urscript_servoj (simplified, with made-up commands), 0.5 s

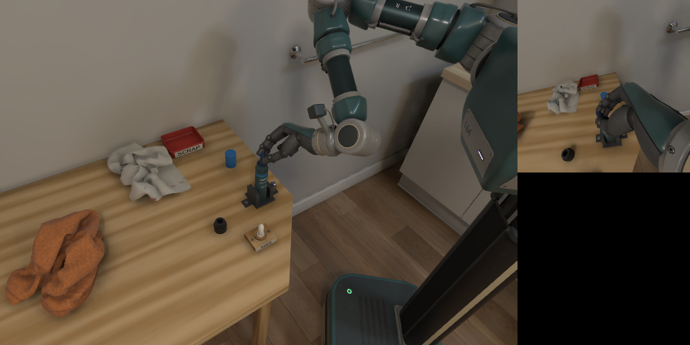R joints 98 19 -127 129 -143 105 25, 487 -48 950, 71 25 -66, 33 -94 0, 7, tips 15 34 124, 24 55 126, 6 56 125, -10 40 61, -21 40 55. Torso joints 704. Base. Camera 435 525 1469, 8 -70 -71, -99 -15 4
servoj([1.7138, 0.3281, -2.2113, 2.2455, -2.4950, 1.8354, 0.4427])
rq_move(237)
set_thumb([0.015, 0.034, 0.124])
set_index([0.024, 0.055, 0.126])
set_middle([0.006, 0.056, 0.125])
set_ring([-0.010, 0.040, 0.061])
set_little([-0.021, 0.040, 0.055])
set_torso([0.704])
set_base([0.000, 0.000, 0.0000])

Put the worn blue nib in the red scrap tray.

servoj([1.7534, 0.3490, -2.1772, 2.2599, -2.4498, 1.8330, 0.4107])
rq_move(255)
set_thumb([0.016, 0.042, 0.122])
set_index([0.023, 0.050, 0.124])
set_middle([0.006, 0.053, 0.124])
set_ring([-0.010, 0.041, 0.057])
set_little([-0.021, 0.041, 0.051])
set_base([0.000, 0.000, -0.0004])
